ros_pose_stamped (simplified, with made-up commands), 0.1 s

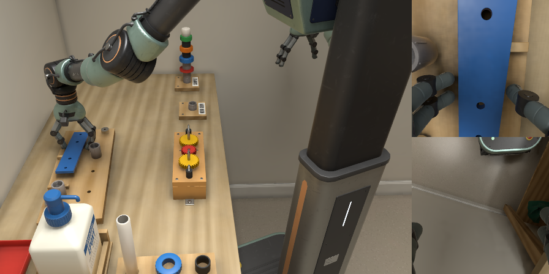R 395 -211 188, 0 0 -100, 0 100 0, 126, tips 0 -75 146, 12 74 147, -12 74 147. L 384 587 40, -9 3 -100, 34 94 -1, 57, tips 0 38 145, 12 -37 146, -12 -36 146. Base. Camera -624 593 751, 74 -33 -59, -40 -92 1
right_pose: {position: {x: 0.3950, y: -0.2114, z: 0.1877}, orientation: {x: 0.000, y: -1.000, z: 0.001, w: 0.001}}
right_gripper: {position: 0.1261}
right_thumb: {thumb_x: 0.0000, thumb_y: -0.0749, thumb_z: 0.1456}
right_index: {index_x: 0.0115, index_y: 0.0737, index_z: 0.1467}
right_middle: {middle_x: -0.0115, middle_y: 0.0737, middle_z: 0.1467}
left_pose: {position: {x: 0.3844, y: 0.5872, z: 0.0404}, orientation: {x: -0.171, y: -0.984, z: -0.005, w: 0.049}}
left_gripper: {position: 0.0572}
left_thumb: {thumb_x: 0.0000, thumb_y: 0.0377, thumb_z: 0.1452}
left_index: {index_x: 0.0115, index_y: -0.0366, index_z: 0.1463}
left_middle: {middle_x: -0.0115, middle_y: -0.0365, middle_z: 0.1462}
base: {forward: 0.0000, left: 0.0000, turn_left: 0.000}

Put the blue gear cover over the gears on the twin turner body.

right_pose: {position: {x: 0.3948, y: -0.2114, z: 0.1878}, orientation: {x: 0.000, y: -1.000, z: 0.001, w: 0.002}}
right_index: {index_x: 0.0115, index_y: 0.0736, index_z: 0.1468}
right_middle: {middle_x: -0.0115, middle_y: 0.0736, middle_z: 0.1468}
left_pose: {position: {x: 0.3840, y: 0.5868, z: 0.0407}, orientation: {x: -0.171, y: -0.984, z: -0.005, w: 0.049}}
left_gripper: {position: 0.0574}
left_thumb: {thumb_x: 0.0000, thumb_y: 0.0376, thumb_z: 0.1450}
left_index: {index_x: 0.0115, index_y: -0.0370, index_z: 0.1463}
left_middle: {middle_x: -0.0115, middle_y: -0.0369, middle_z: 0.1462}
base: {forward: -0.0001, left: 0.0000, turn_left: 0.000}
